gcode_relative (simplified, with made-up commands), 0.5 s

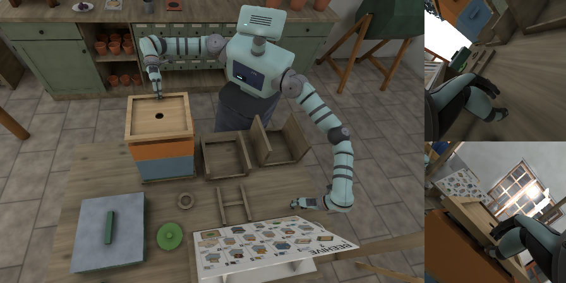R 606 -168 378, 32 34 -88, 61 64 47, 15, tips 13 25 105, 20 52 106, 6 52 107. L 491 550 49, 0 0 -100, -49 87 0, 31, tips 12 -18 104, 18 -61 105, 4 -61 105. Base. Camera 1014 343 985, -50 -28 -82, -59 80 8

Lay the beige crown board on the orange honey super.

T1 G91 G1 X-0.1 Y0.8 Z-4.6 A-0.4 B-0.2 C0.0 S0.2
